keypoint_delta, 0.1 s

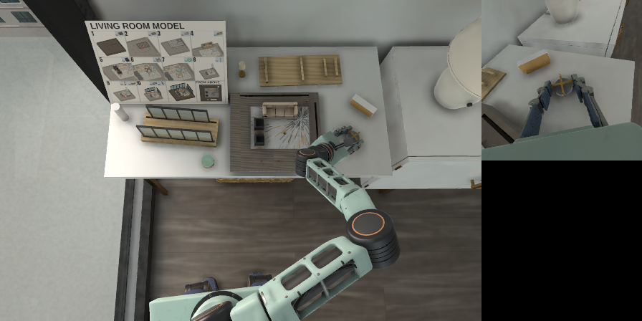R 378 1146 400, 68 56 47, 58 0 -82, 48. Base. Camera 1172, 0 96 27, 100 0 0

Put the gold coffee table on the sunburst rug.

R499485500505499492495499508 B500500500
